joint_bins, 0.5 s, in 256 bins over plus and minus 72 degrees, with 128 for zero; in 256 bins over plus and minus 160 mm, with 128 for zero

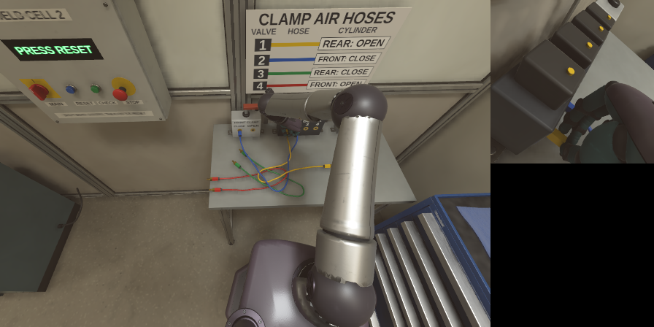R joints -6 62 33 73 106 -72 -49, 642 139 61, 6 2 -100, 39 -92 0, 3, tips 12 35 124, 24 56 125, 7 50 126, -10 41 61, -22 40 55. Torso joints 741. Base. Camera 10 172 762, 52 13 -84, 25 -97 0

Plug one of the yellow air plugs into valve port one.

129 126 129 129 129 127 127 67 128 113 129 128 139 129 128 146 130 128 127 133 128 126 131 128 128 128 128
